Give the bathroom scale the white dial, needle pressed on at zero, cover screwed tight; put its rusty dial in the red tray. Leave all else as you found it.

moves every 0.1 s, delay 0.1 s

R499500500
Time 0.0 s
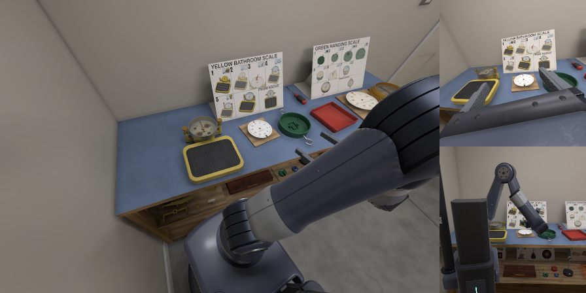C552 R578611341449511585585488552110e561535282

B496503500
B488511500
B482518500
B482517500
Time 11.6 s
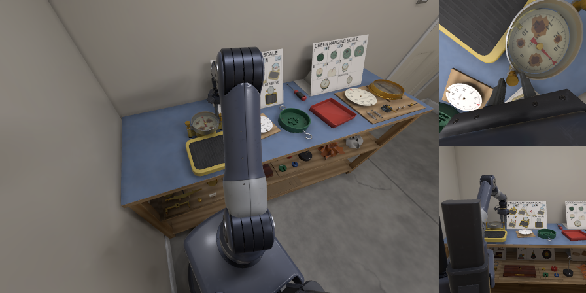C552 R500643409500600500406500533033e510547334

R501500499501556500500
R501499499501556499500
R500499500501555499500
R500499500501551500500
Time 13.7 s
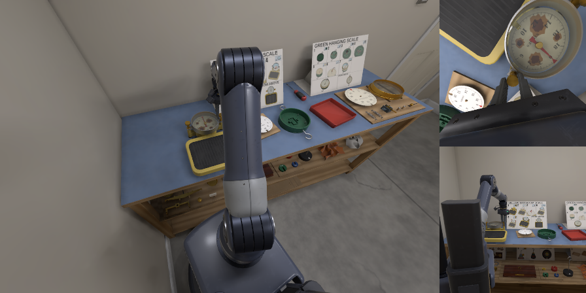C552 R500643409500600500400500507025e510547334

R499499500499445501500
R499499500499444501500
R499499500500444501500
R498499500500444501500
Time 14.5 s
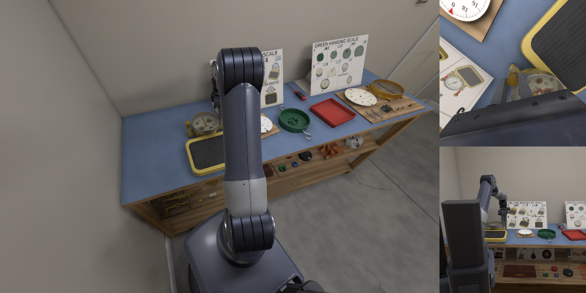C552 R500643409501600500492500400025e510547334

R498499499499444501500
R498499499499444501500
R498499499498444501500
R498499499498445501500
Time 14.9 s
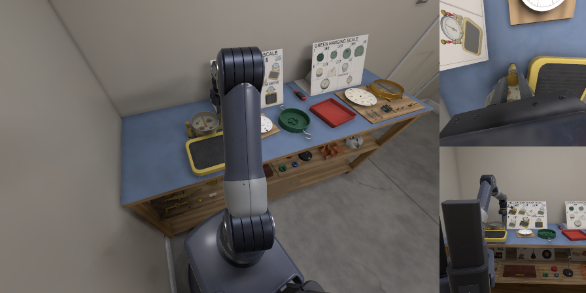C552 R500643409500600501576500435025e510547334

R498499499499448501515
R499499498500468501509
R500499499500489500500
hold
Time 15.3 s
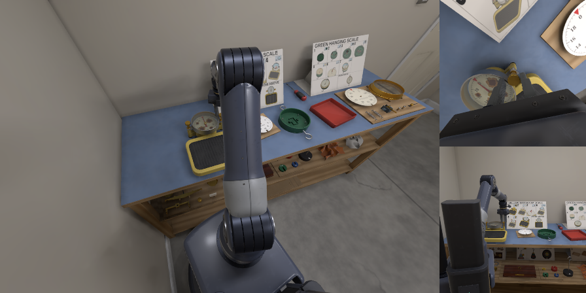C552 R500643409500600500599500490034e510547334

hold
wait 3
R501499499
hold
hold
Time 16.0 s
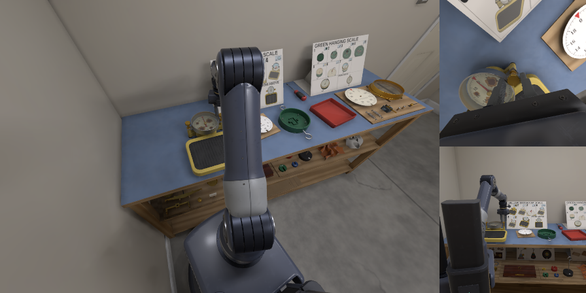C552 R500643409500600500600500490034e510547334

hold
R501499499500523500500
R501499499501547500500
R500499499501555500500
R500499499501556500500
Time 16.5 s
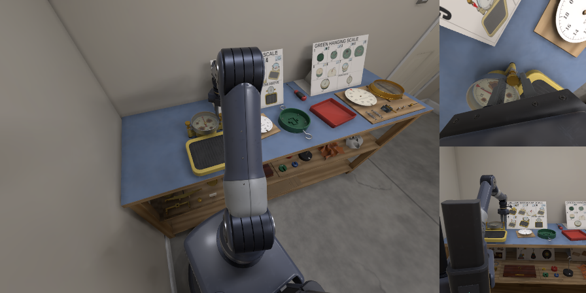C552 R500642409500600500591500458034e510547334

R500499500500554499500
R500499500500555499500
R500500499501555499500
R501500499501555500500
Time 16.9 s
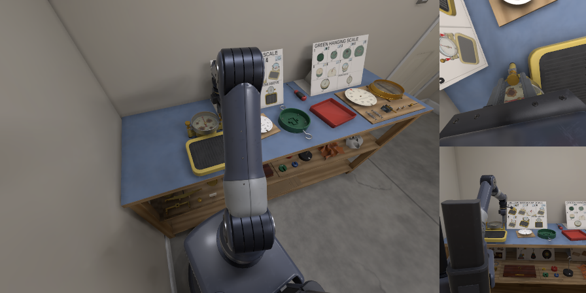C552 R500642409500600500528500404034e510547334

R501499499501556500500
R501499499500555499500
R500499499500555499500
R500499500501555500500
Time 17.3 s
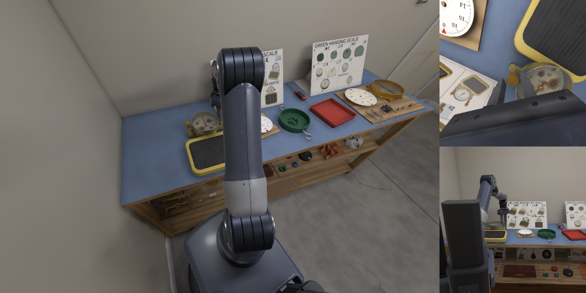C552 R500642409500600500448500415034e510547334

R500499499501556500500
R500500499501556499500
R500500499501555499500
R500499499501555500500
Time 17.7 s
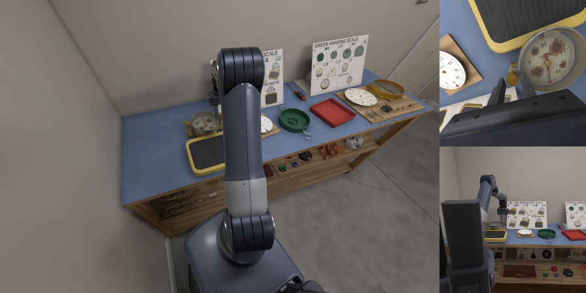C552 R500643409500600500400500492034e510547334

R501499499501556500500
R501499499500555500500
R500499500500555500500
R500499500501555499500
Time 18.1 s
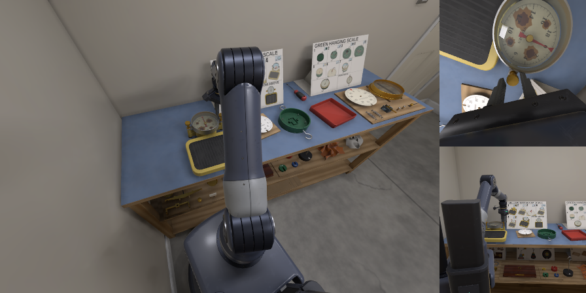C552 R500642409500600500420500561034e510547334

R500500499501555499500
R500500499501551500500
R501499499501532500500
R501499499500512500500
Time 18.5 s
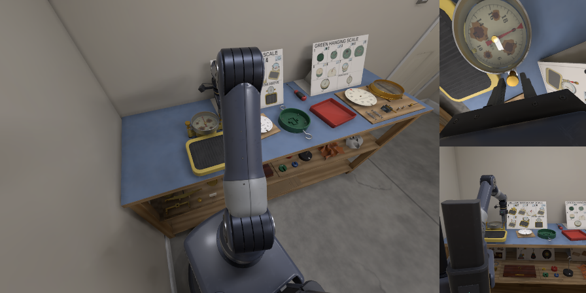C552 R500643409500600500489500599034e510547334

hold
R500499499500500500487
R500499499
hold
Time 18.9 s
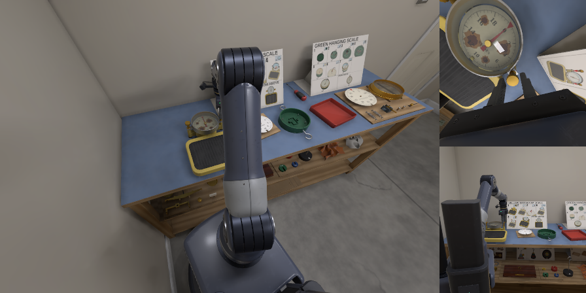C552 R500642409500600500500500600030e510547334

R500500500500499500492
R500500500500496500500
R501500500500477500500
R501499500500456501504
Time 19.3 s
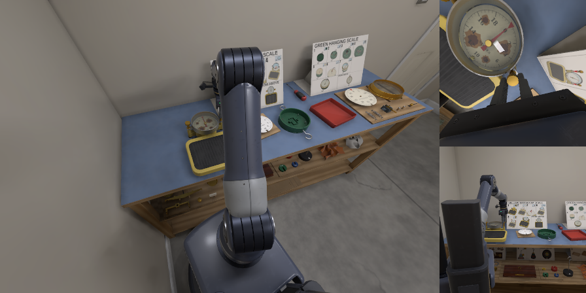C552 R500642409500600500493500600025e510547334

R500499500499446501500
R500499500499444500500
R500499500500443500500
R500499500500443501500
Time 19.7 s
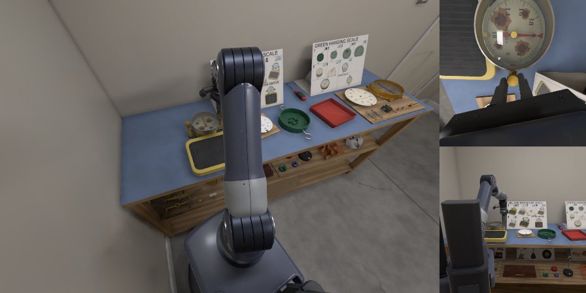C552 R500642409500600500424500565025e510547334

R500499500499444501500
R500499500499444501500
R500499500500444501500
R500499500500445501500
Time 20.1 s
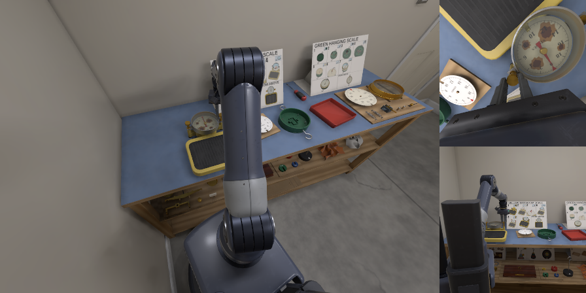C552 R500642409500600500400500497025e510547334

R500499500500445501500
R500499500499445501500
R500499500499444501500
R500499500500445501500
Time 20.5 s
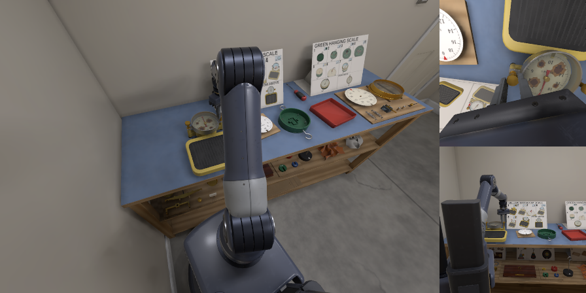C552 R500642409500600500444500417025e510547334

R500499500500445501500
R499499500499445501500
R499499500499445501500
R500499499499444501500
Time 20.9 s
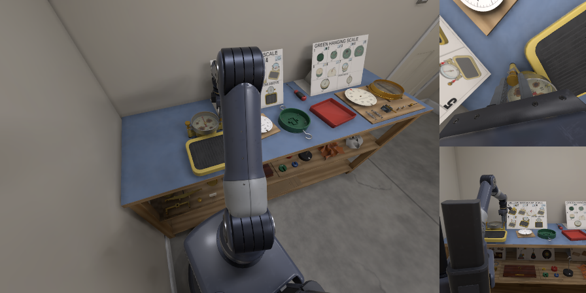C552 R500642409500600500523500403025e510547334

R500499499499444501500
R500499499499444501500
R500499499499444500500
R500499499499448500515
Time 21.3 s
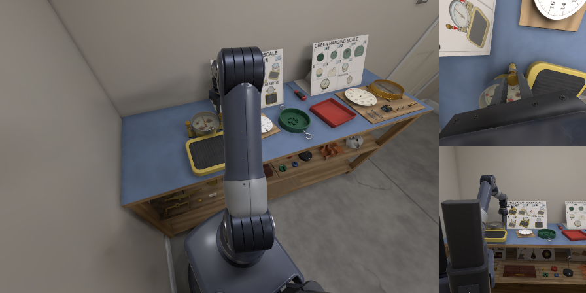C552 R500642409500600500588500453025e510547334

R500499499500468500508
hold
R500499499500499500500
R500499499500504500500
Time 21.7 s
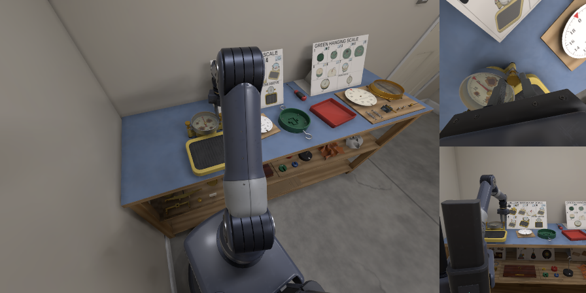C552 R500642409500600500600500490033e510547333

R501500499500523500500
R501500499500544500500
R501499500501554500500
R500499500501555499500
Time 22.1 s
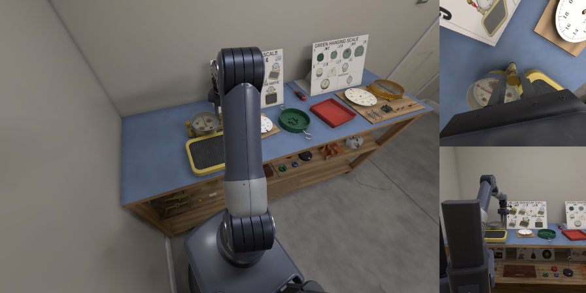C552 R500642409500600500586500449033e510547333

R500499499500556499500
R500499499500556500500
R501499499501556500500
R500500499501556499500
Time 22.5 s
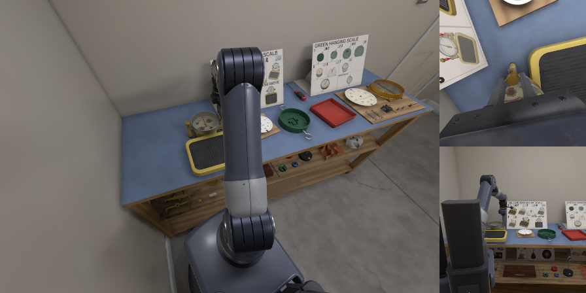C552 R500642409500600500518500402033e510547333

R500500499501555499500
R500499499501554500500
R501499499500555500500
R501499500500555499500
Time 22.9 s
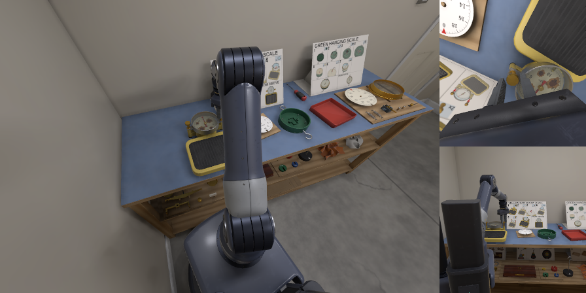C552 R500642409500600500448500415033e510547333

R500499500501555499500
R500499499501555500500
R500499499501555500500
R501500499500555500500
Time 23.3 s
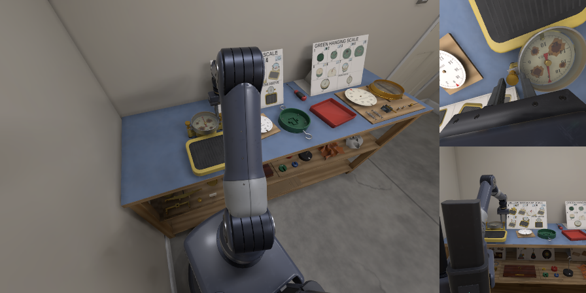C552 R500642409500600500402500481033e510547333

R500500499500556499500
R500499499501555499500
R500499499501555499500
R501499499501555500500
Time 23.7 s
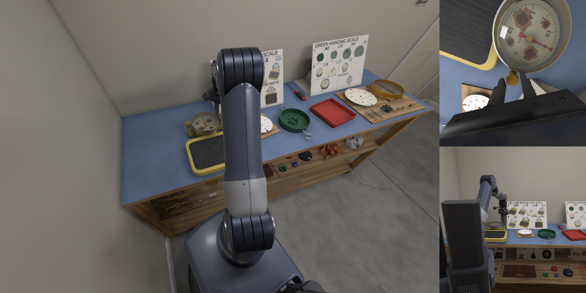C552 R500642409500600500421500561033e510547334

R501500500501556500500
R500499499501552500500
R500499499500532500500
R500499499500511500500
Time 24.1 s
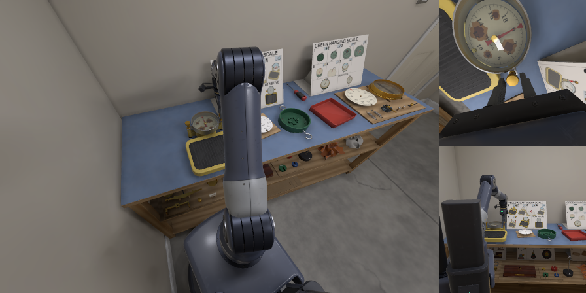C552 R500642409500600500496500600033e510547334

hold
R500499499500500500487
hold
hold
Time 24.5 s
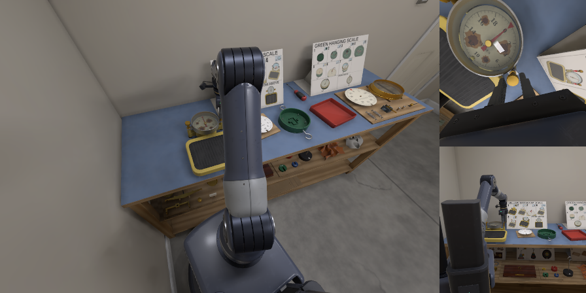C552 R500642409500600500500500600027e510547334

hold
hold
R501500500500500500493
R501500500500500500504
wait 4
R500499500500477500500
R500499500500454500500
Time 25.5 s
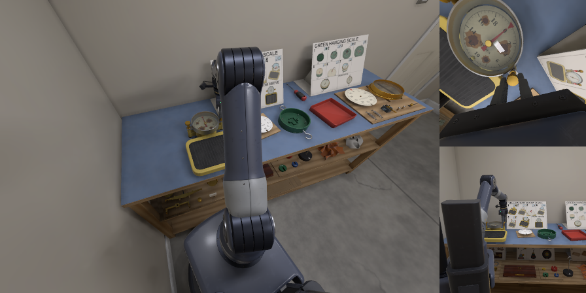C552 R500642409500600500486500599025e510547334

R501499500500445501500
R501499500500444501500
R500499500500444500500
R500499500500444500500
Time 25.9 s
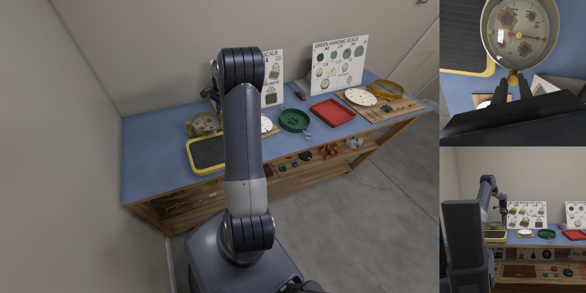C552 R500642409500600500424500565025e510547334

R500499500499444501500
R500499500499444501500
R500498500500445501500
R500498500500444501500
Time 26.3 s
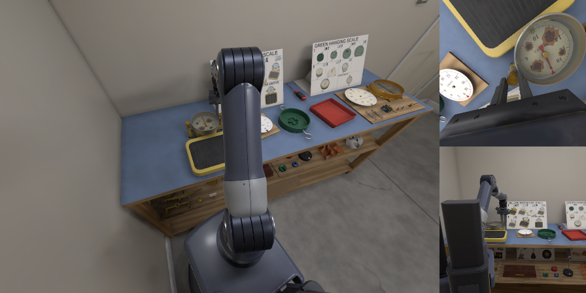C552 R500642409500600500401500487025e510547334

R500498500500444501500
R500498500499444501500
R500498500499445501500
R500498500500445501500
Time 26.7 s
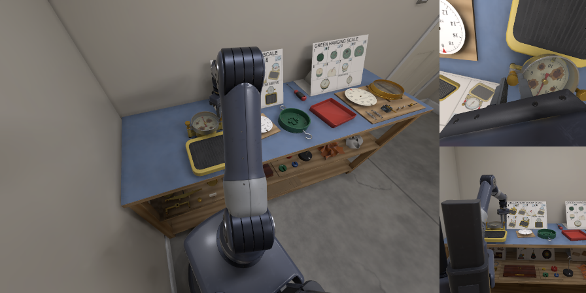C552 R500642409500600500452500412025e510547334

R500498500500444501500
R499498500499444501500
R499498500499444501500
R499498500500445501500
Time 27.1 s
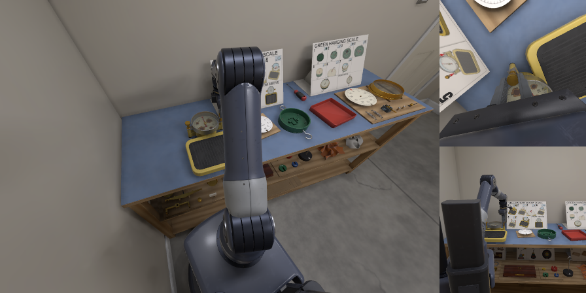C552 R500642409500600500534500406025e510547334

R500498499500445501500
R500497499500445501500
R500497499499444501500
R500497499499448501500
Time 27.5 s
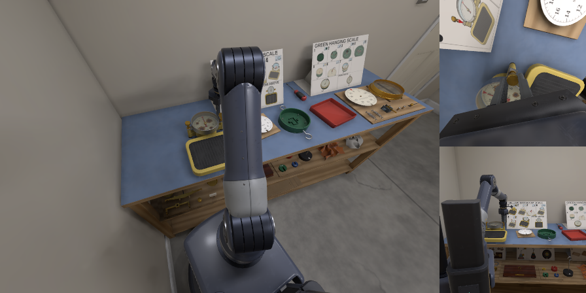C552 R500642409500600500593500462025e510547333

R500497499500468500500
R500499499500488500500
hold
hold
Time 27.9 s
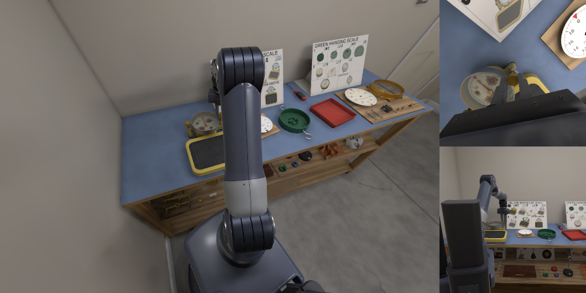C552 R500641409500600500600500490025e510547333

R500490499
R502481500
R507483505500502500500
R513492509500504500500
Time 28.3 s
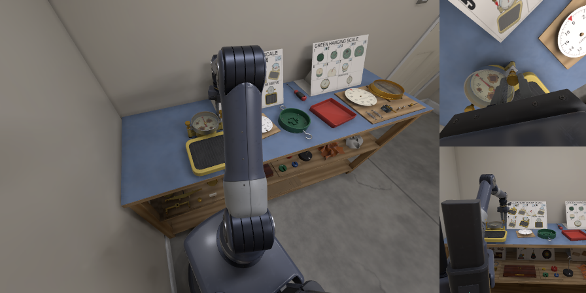C552 R501636410500600500599500489025e511546332

R518506513500505500500
R519518513500504500500
R515534510500503500500
R510544506
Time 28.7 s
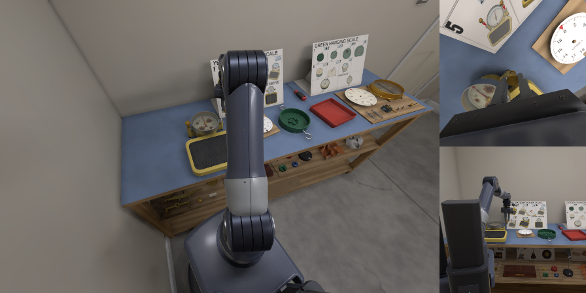C552 R508643415500600499599500483025e514552339

R505541502501500500500
R501530499
R500517498
R500509499
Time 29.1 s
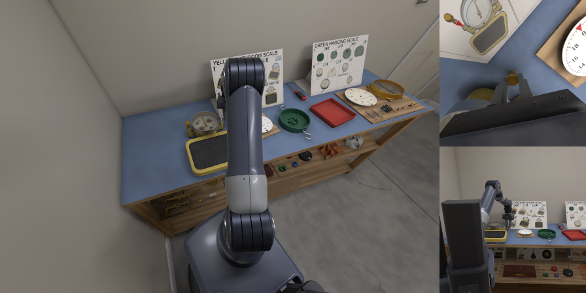C552 R509658416500600500599500483025e514557343

R500503500
R500501499500500500514
hold
hold
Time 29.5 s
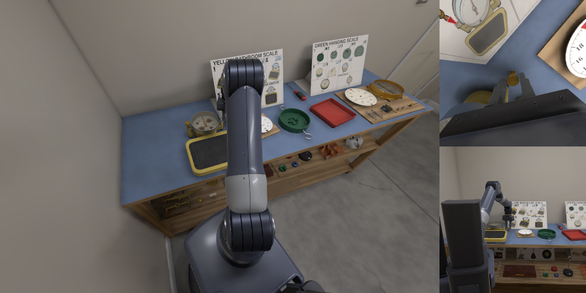C552 R509659416500600500599500483035e514557344

hold
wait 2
R501488499
R500477499500503500500
R499476499500510500500
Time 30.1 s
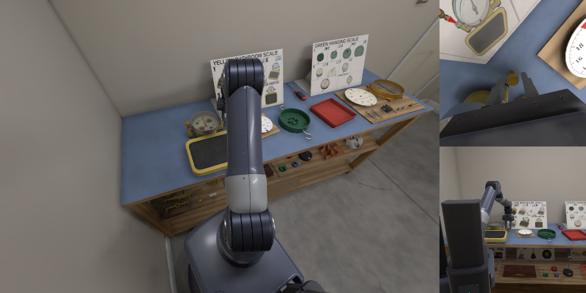C552 R510656416500600500598500483039e514555342

R498482498500520500500
R496486497501533500500
R494488496501543499500
R494489496500548499500
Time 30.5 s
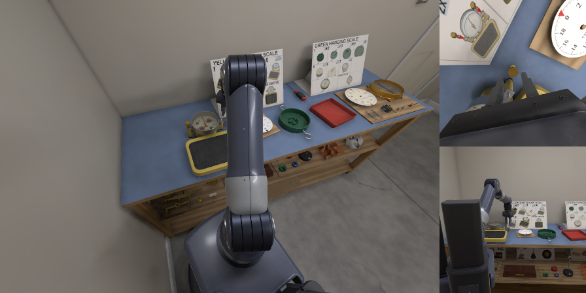C552 R508648415500600500585500447039e513552339

R494489496500551500500
R494488496500551500500
R494488495500551499500
R494488496501552499500
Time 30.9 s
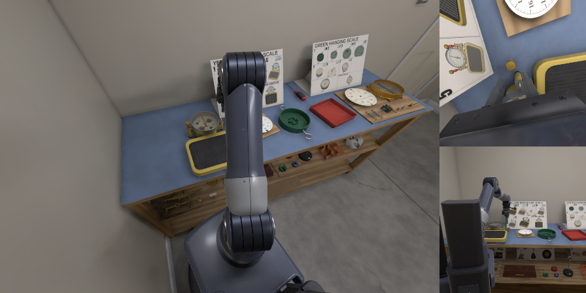C552 R505644414500600500526500403039e512550337

R493489495501551499500
R491490495500549500500
R490491495501550500500
R490491495501551500500
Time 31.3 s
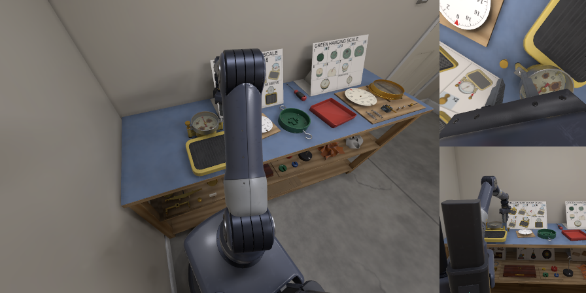C552 R502639412500600500452500412039e511548334

R488492494500550500500
R486493493500549499500
R485494493501548499500
R484495492501549500500
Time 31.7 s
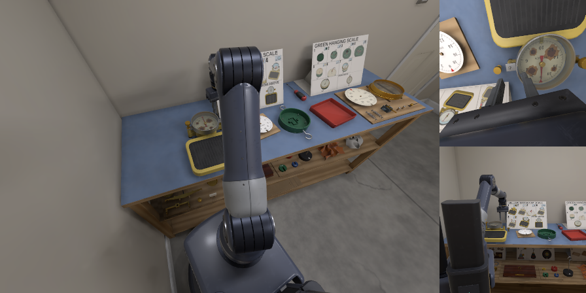C552 R496636410500600500405500469039e508546332

R483496492500549500500
R482496492500548500500
R481496492501548500500
R480497491501548500500
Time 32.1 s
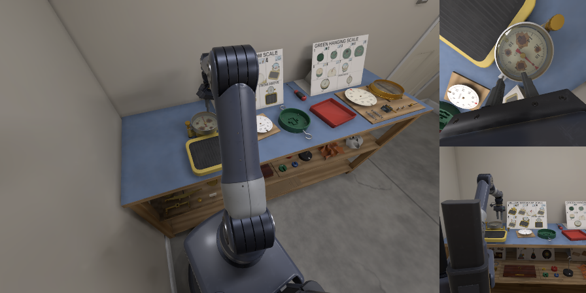C552 R488635406500600500409500541039e505544330

R479498491501547500500
R477499490501547499500
R477499490500547500500
R478499491500547500500
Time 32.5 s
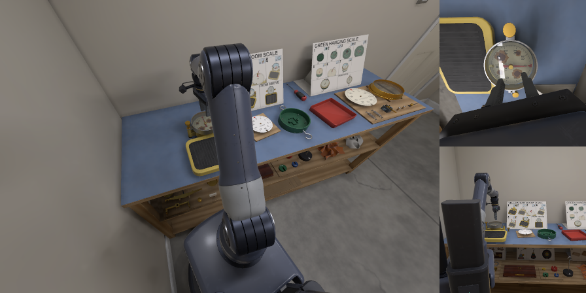C552 R480634403500600500450500587039e502544328

R478499491501547500500
R477499490501547500500
R478498491501546500500
R478498491501546500500
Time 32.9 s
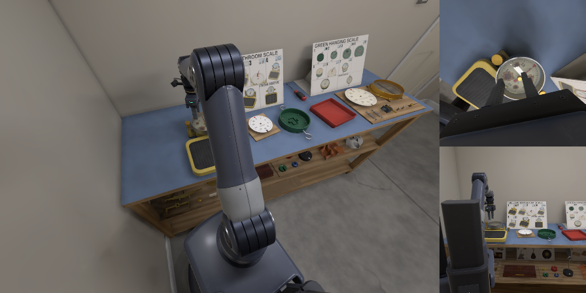C552 R468634398500600500527500596039e497543326

R479499491501543500500
R484499493500533500500
R490499496500522500500
R496499498500512500500
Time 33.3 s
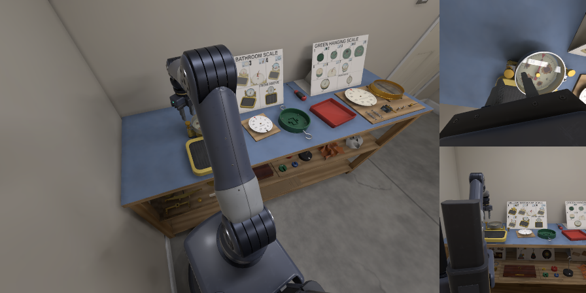C552 R461634395500600500571500570039e494543325

R499500498
hold
hold
R501505498
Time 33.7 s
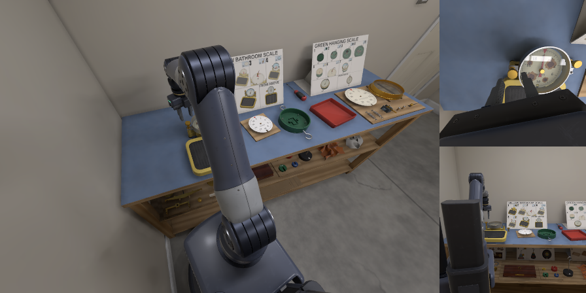C552 R459634395500600500578500562039e494544325

R501512497
R501515497
R501516498
R500514499
